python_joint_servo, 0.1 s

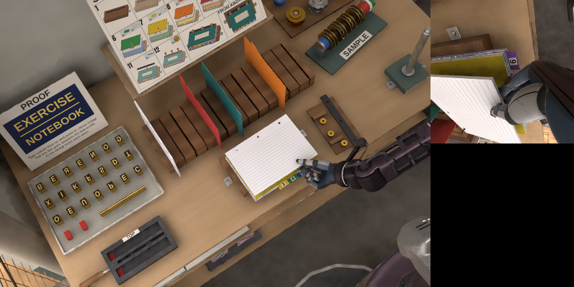R joints 56 63 -101 131 -4 -46 -99, 437 -127 91, 89 45 -4, -6 2 -100, 0, tips 12 35 104, 20 45 105, 5 45 105, -9 36 47, -18 35 42. Torso joints 688. Base. Camera 140 264 1413, 34 -18 -92, -64 -76 -9
arm.servo_j([0.973, 1.100, -1.767, 2.286, -0.071, -0.805, -1.727])
arm.gripper.move(0.000)
arm.move_thumb(0.012, 0.035, 0.104)
arm.move_index(0.020, 0.045, 0.105)
arm.move_middle(0.005, 0.045, 0.105)
arm.move_ring(-0.009, 0.036, 0.047)
arm.move_little(-0.018, 0.035, 0.042)
torso.move(0.688)
base.move(0.000, 0.000, 0.000)

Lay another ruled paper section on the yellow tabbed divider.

arm.servo_j([1.021, 1.108, -1.791, 2.269, 0.025, -0.749, -1.778])
arm.move_thumb(0.018, 0.070, 0.083)
arm.move_index(0.015, 0.025, 0.094)
arm.move_middle(0.004, 0.028, 0.094)
arm.move_little(-0.018, 0.035, 0.043)
